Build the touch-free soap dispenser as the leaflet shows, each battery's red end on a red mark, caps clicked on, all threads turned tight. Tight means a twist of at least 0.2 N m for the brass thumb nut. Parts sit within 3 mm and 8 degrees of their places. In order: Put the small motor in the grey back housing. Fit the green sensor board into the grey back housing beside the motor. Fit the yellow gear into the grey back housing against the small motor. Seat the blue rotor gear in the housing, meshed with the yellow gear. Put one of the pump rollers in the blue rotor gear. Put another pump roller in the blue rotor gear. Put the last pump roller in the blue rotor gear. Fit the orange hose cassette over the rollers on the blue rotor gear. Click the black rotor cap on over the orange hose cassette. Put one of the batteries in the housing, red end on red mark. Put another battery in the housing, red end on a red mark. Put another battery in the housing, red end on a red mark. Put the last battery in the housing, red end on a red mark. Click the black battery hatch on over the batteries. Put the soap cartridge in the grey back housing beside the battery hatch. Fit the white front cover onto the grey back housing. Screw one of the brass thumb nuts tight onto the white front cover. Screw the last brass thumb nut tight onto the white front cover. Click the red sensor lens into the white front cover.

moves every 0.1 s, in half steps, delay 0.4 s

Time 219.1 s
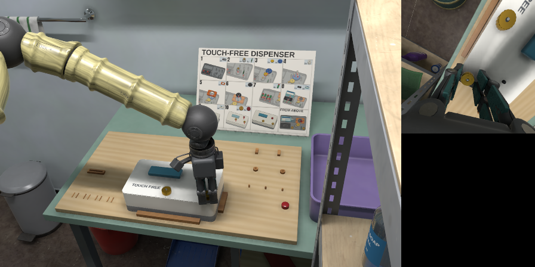C536 R488682441502600500499500600034e379574460

R499500498498422499500
R500500500498406499500
R498500499498396499500e522454473
R499500498498392499500
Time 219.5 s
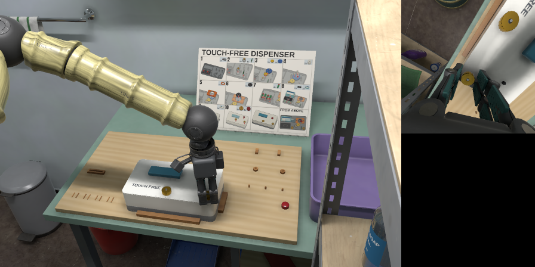C536 R488682441502600500484500599034e380571459

R499500498498392499500e526450466
R500500500498392499500
R500500500500392500500e533448457
R500500500501392498500
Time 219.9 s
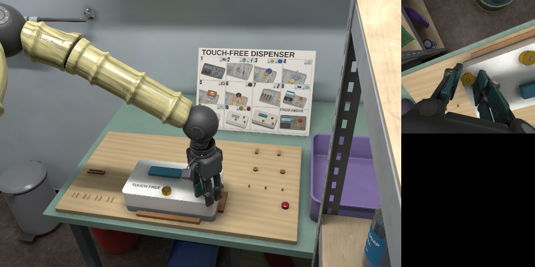C536 R488682441501600500422501563035e385561453

R499500498499392498500
R499500498498392499500
R500500500498392499500
R500500500500392500500e551454440
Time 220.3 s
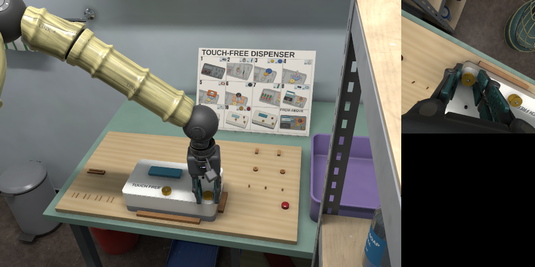C536 R488682441501600500401501484035e393549443

R498498499500392500500
R498498499498392499500
R501498498498392499500
R500498500498392499500
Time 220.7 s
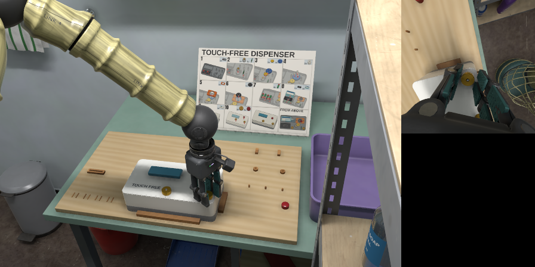C536 R488682441502600500445501416034e404538430

R498498499500392500500
R498498499500392500500
R498498499498394499500
R498498499498394499500
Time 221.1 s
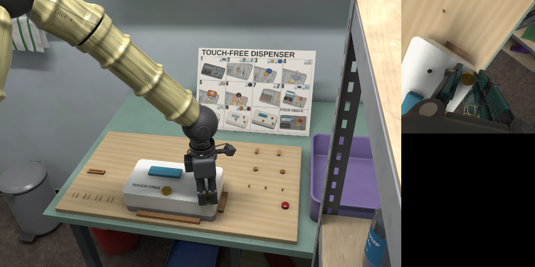C536 R488682440501600499526499403034e416530415

R500498500500392500500e555494439
R501500498500392500500
R498500499498394499500
R498500499498394499500
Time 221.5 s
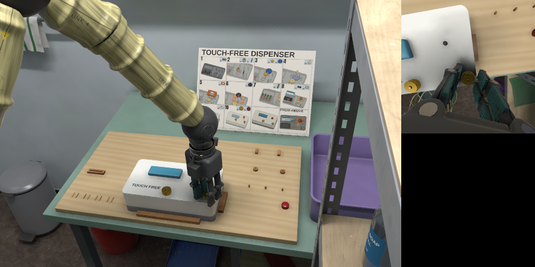C536 R488682441502600499589498454034e429527400

R498498501500392500500
R500498500500394500500
R501498498498408499500
R498498499498428499476
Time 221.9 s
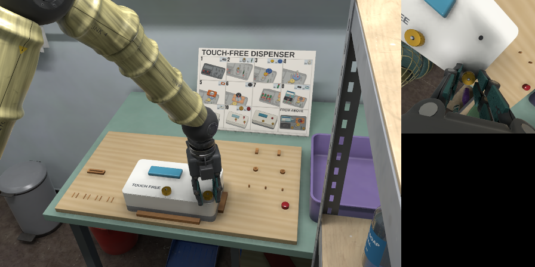C536 R488682441502600500594499535034e441527386

R496498501500456500500
R498500499
hold
R498500499500504500500
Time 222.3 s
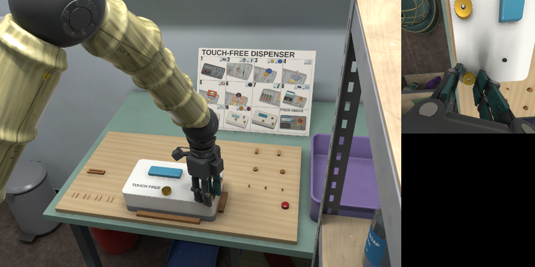C536 R488682440502600500544500590034e452530374

R499500498500524500500
R499500498500552500500
R498500499500578500500
R498500499500598500500
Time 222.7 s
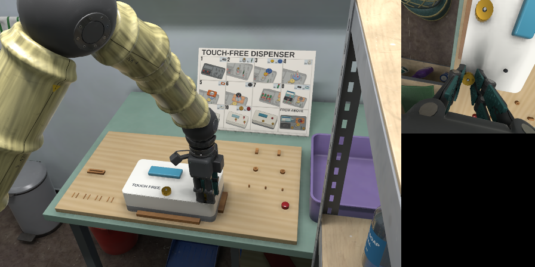C536 R488682441502600500532499595022e453531372

R498500499500608500500
R498500499498610499500
R498500499498608499500
R500500500500608500500
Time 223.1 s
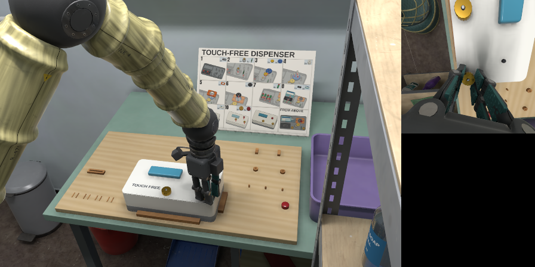C536 R488682441501600501570499571022e445528381

R500500500500608500500
R500500500498608499500e436508577
R500500500498608499500
R500500500500608500500
